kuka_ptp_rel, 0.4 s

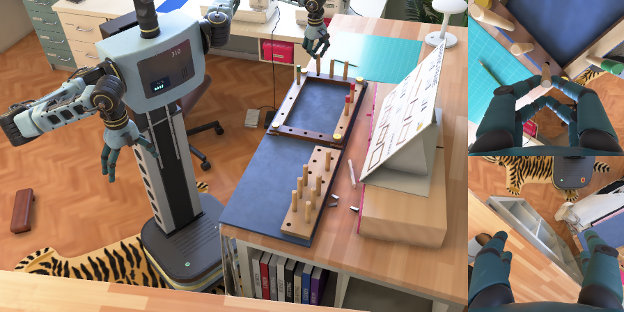R joints 115 69 -87 110 109 -111 -45, 401 -300 1218, 0 0 -100, 0 100 0, 112, tips 19 -66 131, 19 66 131, -19 66 131, -19 -66 131. L joints 75 132 -86 107 -84 79 -131, 177 622 1044, 1 4 -100, -27 -96 -4, 8, tips 18 12 130, 19 -12 130, -19 -5 128, -19 5 128. Torso joints 767. Base. Camera 1310 -572 2049, -61 40 -69, 62 78 -9

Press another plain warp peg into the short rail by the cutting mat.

R: PTP_REL {A1 -0.01, A2 -0.06, A3 -0.01, A4 -0.03, A5 -0.01, A6 0.01, A7 0.02}
L: PTP_REL {A1 -0.15, A2 0.98, A3 1.23, A4 -0.22, A5 0.71, A6 1.15, A7 -1.09}
L: GRIP(0.0)
